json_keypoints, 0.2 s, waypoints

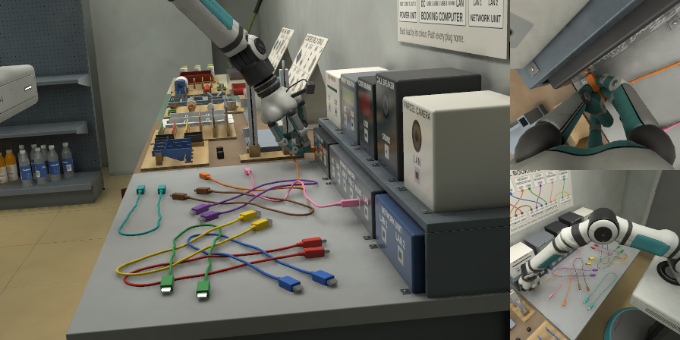R 719 377 48, 47 0 -88, -88 -1 -47, 26, tips 0 28 100, 12 -2 148, 10 15 149, -9 15 148, -13 -2 148. Base. Camera 523 -1233 379, 5 97 -23, 100 -6 -7
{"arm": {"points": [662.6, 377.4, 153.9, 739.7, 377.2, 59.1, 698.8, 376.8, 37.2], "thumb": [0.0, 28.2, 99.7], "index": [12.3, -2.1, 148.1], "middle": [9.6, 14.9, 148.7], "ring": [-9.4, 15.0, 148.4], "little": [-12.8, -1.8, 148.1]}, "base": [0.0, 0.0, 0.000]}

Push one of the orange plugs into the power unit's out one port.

{"arm": {"points": [650.1, 377.4, 144.0, 738.0, 377.8, 61.0, 715.6, 377.6, 42.4], "thumb": [0.0, 28.3, 99.8], "index": [-1.9, -6.8, 141.4], "middle": [5.4, 2.7, 143.1], "ring": [-5.5, 1.6, 141.2], "little": [2.4, -8.1, 140.3]}, "base": [0.2, 0.1, -0.001]}
